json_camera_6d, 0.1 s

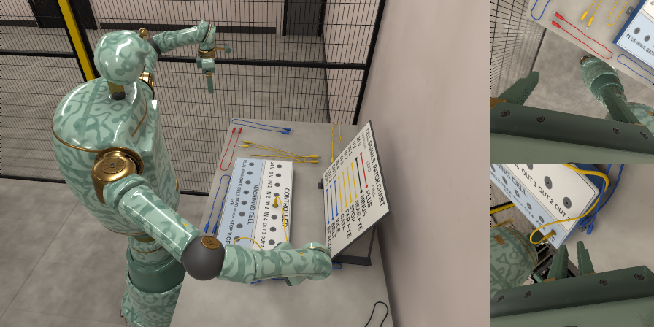R 70 303 1017, -50 29 82, 49 87 -2, 17. L -146 -334 1426, 2 74 67, 12 66 -74, 110. Base. Camera 1024, -2 -74 -67
{"right": {"position": [0.070, 0.303, 1.017], "rotation": [0.719, -0.389, 0.576, 0.486, 0.874, -0.016], "gripper": 0.017}, "left": {"position": [-0.146, -0.334, 1.426], "rotation": [0.992, -0.098, 0.075, 0.121, 0.660, -0.741], "gripper": 0.110}, "base": [0.000, 0.000, 0.000]}

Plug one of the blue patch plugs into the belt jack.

{"right": {"position": [0.060, 0.298, 1.013], "rotation": [0.762, -0.125, 0.635, 0.318, 0.927, -0.200], "gripper": 0.017}, "left": {"position": [-0.146, -0.334, 1.426], "rotation": [0.992, -0.099, 0.074, 0.121, 0.660, -0.741], "gripper": 0.110}, "base": [0.000, 0.000, 0.000]}
